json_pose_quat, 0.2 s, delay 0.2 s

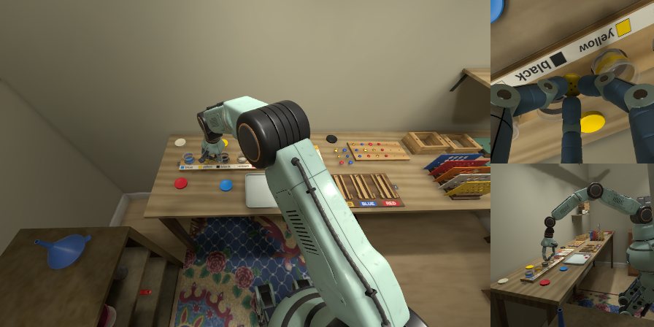R 598 278 92, 17 8 -98, 85 49 19, 11, tips 0 -13 145, 13 7 145, -12 6 145. Base. Camera 47 202 734, 61 -7 -79, -12 -99 0
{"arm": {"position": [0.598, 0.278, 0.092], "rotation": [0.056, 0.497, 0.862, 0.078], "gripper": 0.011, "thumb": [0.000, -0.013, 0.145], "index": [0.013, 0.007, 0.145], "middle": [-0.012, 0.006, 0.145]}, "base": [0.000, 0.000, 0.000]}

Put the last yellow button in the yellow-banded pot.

{"arm": {"position": [0.642, 0.320, 0.084], "rotation": [0.063, 0.497, 0.861, 0.088], "gripper": 0.000, "thumb": [0.000, -0.008, 0.143], "index": [0.006, 0.003, 0.141], "middle": [-0.004, 0.002, 0.142]}}
